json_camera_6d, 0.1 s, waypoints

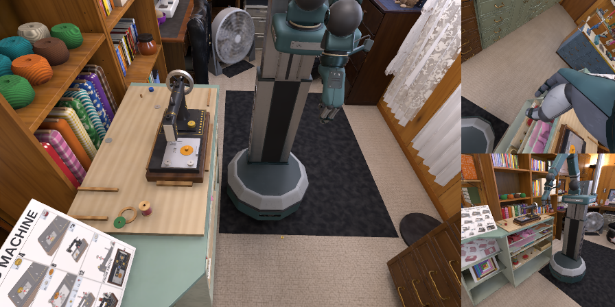R 257 -114 709, -1 41 91, -7 91 -41, 19, tips 15 23 125, 15 71 126, 7 43 74. Base. Camera 1606, 2 -66 -75
{"arm": {"position": [0.257, -0.114, 0.709], "rotation": [0.998, 0.063, -0.021, -0.066, 0.912, -0.406], "gripper": 0.019, "thumb": [0.015, 0.023, 0.125], "index": [0.015, 0.071, 0.126], "middle": [0.007, 0.043, 0.074]}, "base": [0.000, 0.000, 0.000]}

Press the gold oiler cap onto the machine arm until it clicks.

{"arm": {"position": [0.300, -0.110, 0.708], "rotation": [0.999, 0.050, -0.014, -0.052, 0.915, -0.401], "gripper": 0.019, "thumb": [0.014, 0.023, 0.124], "index": [0.016, 0.070, 0.126], "middle": [0.007, 0.043, 0.074]}, "base": [0.000, 0.000, 0.000]}
